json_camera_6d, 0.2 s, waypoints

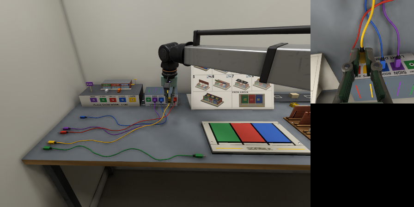R 70 -19 718, 5 83 56, -99 -5 15, 11. Base. Camera 421, -3 -87 -49
{"arm": {"position": [0.070, -0.019, 0.718], "rotation": [-0.153, 0.556, -0.817, -0.987, -0.045, 0.154], "gripper": 0.011}, "base": [0.000, 0.000, 0.000]}

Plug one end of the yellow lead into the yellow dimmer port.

{"arm": {"position": [0.065, -0.013, 0.747], "rotation": [-0.050, 0.558, -0.829, -0.998, 0.002, 0.062], "gripper": 0.000}, "base": [0.000, 0.000, 0.000]}
